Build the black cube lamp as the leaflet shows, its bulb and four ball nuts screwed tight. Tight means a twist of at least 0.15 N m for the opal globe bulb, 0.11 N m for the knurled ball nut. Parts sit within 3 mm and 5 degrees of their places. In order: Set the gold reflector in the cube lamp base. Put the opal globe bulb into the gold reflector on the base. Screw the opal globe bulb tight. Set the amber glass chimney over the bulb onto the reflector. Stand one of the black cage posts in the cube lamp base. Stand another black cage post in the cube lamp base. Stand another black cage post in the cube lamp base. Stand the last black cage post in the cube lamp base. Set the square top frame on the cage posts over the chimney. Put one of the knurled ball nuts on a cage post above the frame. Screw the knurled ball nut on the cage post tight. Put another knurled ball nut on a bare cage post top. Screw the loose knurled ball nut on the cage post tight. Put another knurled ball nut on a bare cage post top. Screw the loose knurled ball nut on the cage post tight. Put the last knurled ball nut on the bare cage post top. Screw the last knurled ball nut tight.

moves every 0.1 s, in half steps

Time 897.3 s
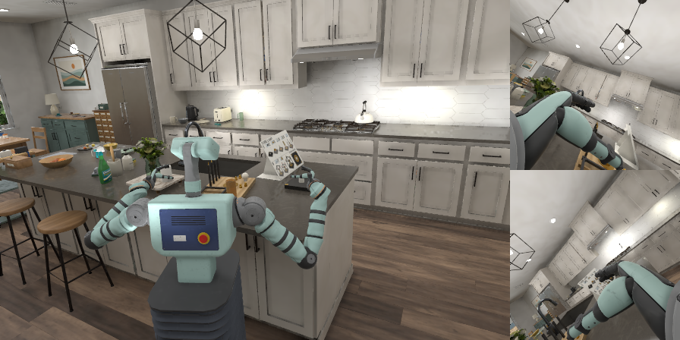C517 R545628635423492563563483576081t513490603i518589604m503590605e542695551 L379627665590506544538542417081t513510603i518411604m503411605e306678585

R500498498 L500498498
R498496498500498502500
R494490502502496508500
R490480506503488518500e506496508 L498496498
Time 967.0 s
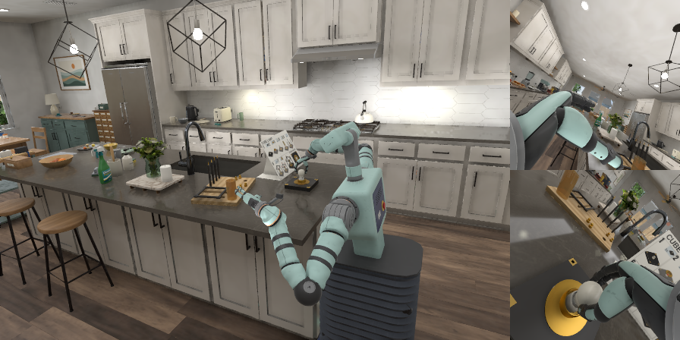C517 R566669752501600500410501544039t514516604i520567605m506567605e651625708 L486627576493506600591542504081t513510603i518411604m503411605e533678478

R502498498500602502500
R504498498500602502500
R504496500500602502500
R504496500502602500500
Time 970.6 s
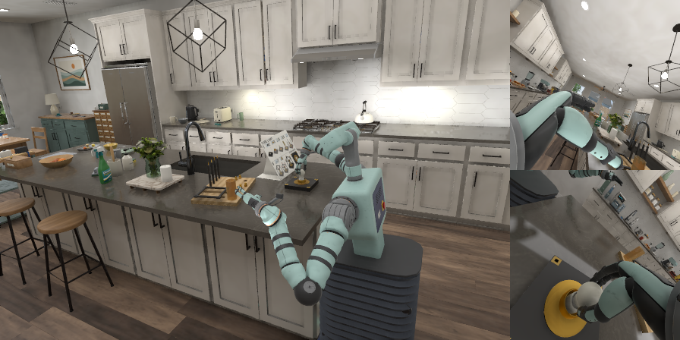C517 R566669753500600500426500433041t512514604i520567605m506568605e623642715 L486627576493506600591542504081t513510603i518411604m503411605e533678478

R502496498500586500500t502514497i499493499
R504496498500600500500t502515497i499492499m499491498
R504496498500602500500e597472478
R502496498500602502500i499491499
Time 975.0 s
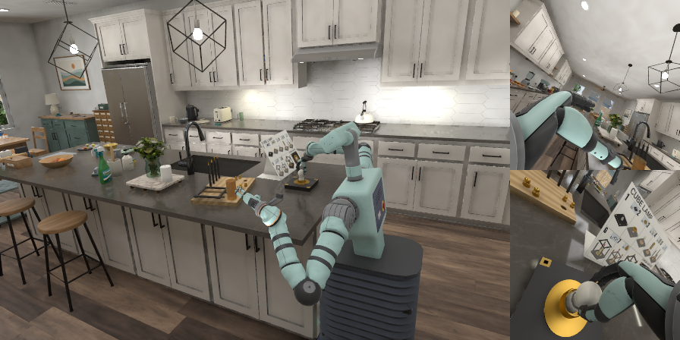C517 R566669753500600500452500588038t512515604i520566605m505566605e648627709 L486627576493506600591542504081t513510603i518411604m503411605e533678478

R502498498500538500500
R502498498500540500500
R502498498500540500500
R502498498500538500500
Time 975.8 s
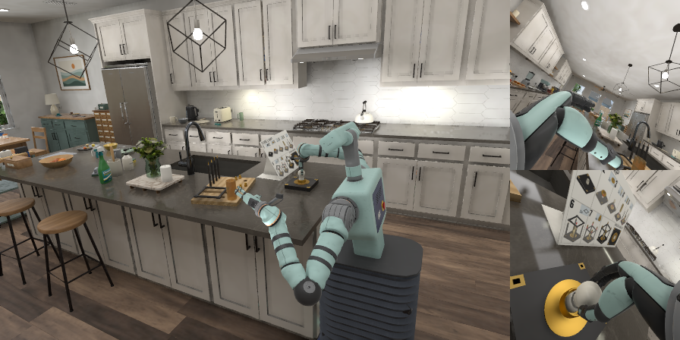C517 R565669752500600500509500600038t513515604i521566605m505565605e637634713 L486627576493506600591542504081t513510603i518411604m503411605e533678478

R502498498500540500500
R504498498498540500500
R504498500498538500500t504515497
R502498500500530500500
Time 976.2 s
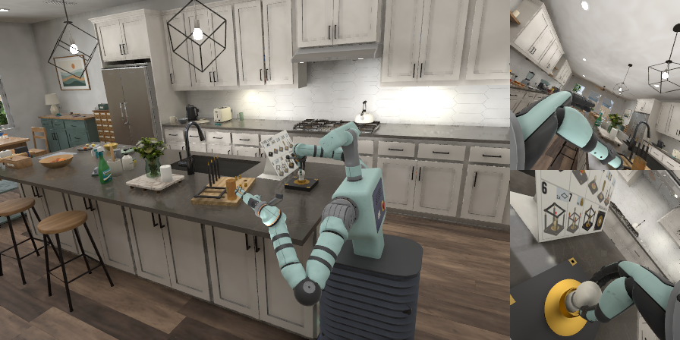C517 R565669753500600500538500593038t511515604i521565605m505565605e630634714 L486627576493506600591542504081t513510603i518411604m503411605e533678478

hold
R504498498500504500500t506515497m500493499
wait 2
Rt503508499i499496499m500497499
R502500500t499500500i500500501m499500500
Rt500499500i500501500m500501500
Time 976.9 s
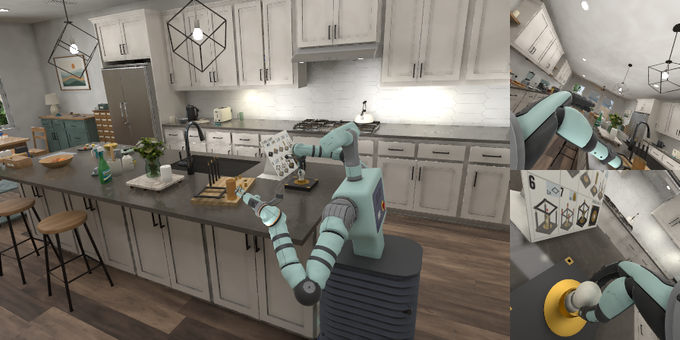C517 R565669753500600500543500590040t510514604i521566606m505566605e628634715 L486627576493506600591542504081t513510603i518411604m503411605e533678478

Rt500499500i500502500m500502500
R502500498t500499500i500502500m500502500
Rt500498500i500503500m500503500
Rt501494500i499504500m500504500
Rt502494500i499502500m500503500
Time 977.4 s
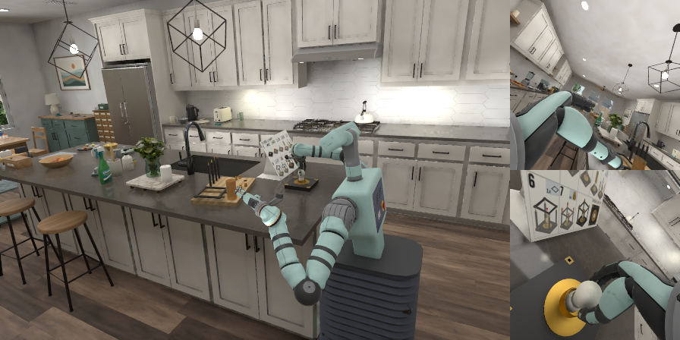C517 R566669752500600500544500590046t510511604i521570605m505569605e628634715 L486627576493506600591542504081t513510603i518411604m503411605e533678478

Rt502497500
hold
R502496498500494500500
R502496498500484500500
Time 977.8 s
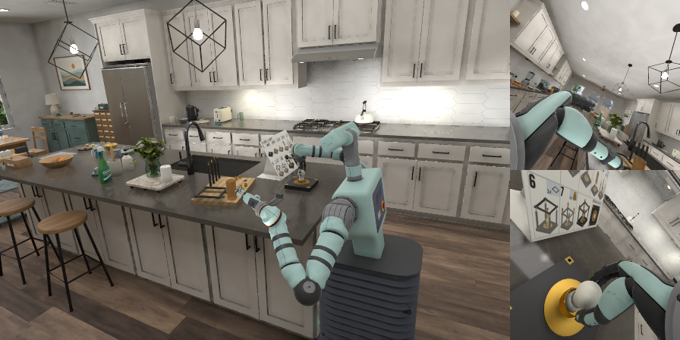C517 R566669752500600500542500591050t512508604i520571606m505570605e629634715 L486627576493506600591542504081t513510603i518411604m503411605e533678478

R502496498500478500500t500506500i500495500m500495500
R502498498500476500500
R502498500500478500500m500495500
R502496500500482502500t500504500i500499500m500496500
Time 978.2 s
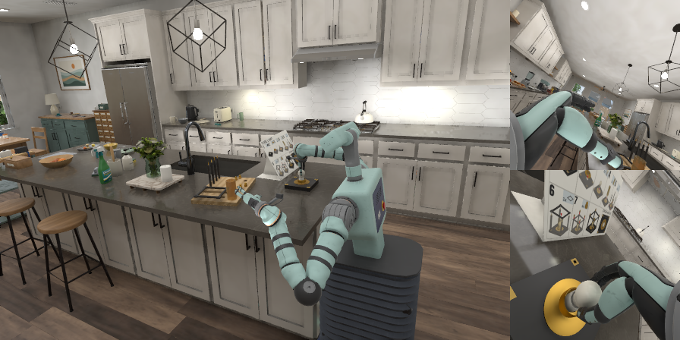C517 R566669753500600500526500596042t512512604i520567606m505566605e632634714 L486627576493506600591542504081t513510603i518411604m503411605e533678478

R500496498500488502500t500499500m500501500
Rt501507499i499496499m500498499
R500496498500504500500t501515498i499492499m500494499
R502498498500514500500t502520496i499489498m500490498
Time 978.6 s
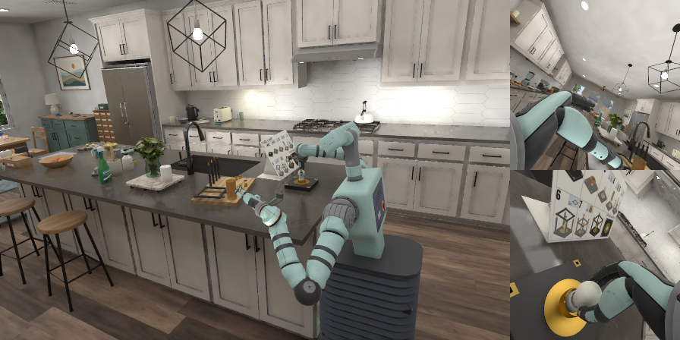C517 R566669753500600500523500597039t512514604i520566605m505565605e634634714 L486627576493506600591542504081t513510603i518411604m503411605e533678478

R502498498500520500500
R502498498500524500500t503519496i499488498m500490498
R502498498500524500500
R502498498500524500500
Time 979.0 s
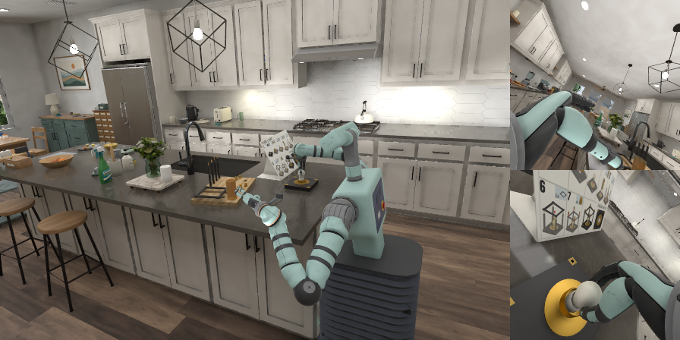C517 R565669753500600499538501592037t509515604i521565605m506565605e630634714 L486627576493506600591542504081t513510603i518411604m503411605e533678478

R502498498502518500500t507519496
hold
R502498498500504500500
hold
